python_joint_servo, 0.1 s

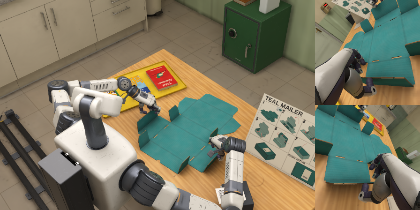R joints 39 41 -40 97 78 -64 -33, 557 -149 70, 6 13 -99, 42 90 14, 24, tips 18 21 105, 16 78 107, 6 43 75, -10 40 66, -21 39 59. L joints 57 66 -71 97 106 -44 -45, 540 266 72, 8 -12 -99, -50 86 -14, 23, tips 18 -22 104, 16 -77 107, 6 -44 74, -10 -40 66, -22 -39 60. Torso joints 682. Base. Camera -428 -854 1500, 49 54 -68, 70 -71 -6
right.servo_j([0.689, 0.718, -0.706, 1.684, 1.363, -1.112, -0.576])
right.gripper.move(0.024)
right.move_thumb(0.018, 0.021, 0.105)
right.move_index(0.016, 0.078, 0.107)
right.move_middle(0.006, 0.043, 0.075)
right.move_ring(-0.010, 0.040, 0.066)
right.move_little(-0.021, 0.039, 0.059)
left.servo_j([1.001, 1.152, -1.233, 1.694, 1.847, -0.766, -0.781])
left.gripper.move(0.023)
left.move_thumb(0.018, -0.022, 0.104)
left.move_index(0.016, -0.077, 0.107)
left.move_middle(0.006, -0.044, 0.074)
left.move_ring(-0.010, -0.040, 0.066)
left.move_little(-0.022, -0.039, 0.060)
torso.move(0.682)
base.move(0.000, 0.000, 0.000)

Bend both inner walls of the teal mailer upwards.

right.servo_j([0.694, 0.669, -0.737, 1.689, 1.305, -1.098, -0.522])
right.gripper.move(0.025)
right.move_thumb(0.020, 0.018, 0.105)
right.move_index(0.016, 0.077, 0.107)
right.move_ring(-0.010, 0.040, 0.067)
left.servo_j([1.007, 1.121, -1.249, 1.714, 1.793, -0.747, -0.711])
left.gripper.move(0.028)
left.move_thumb(0.019, -0.016, 0.106)
left.move_index(0.016, -0.078, 0.107)
left.move_little(-0.021, -0.039, 0.059)
torso.move(0.681)
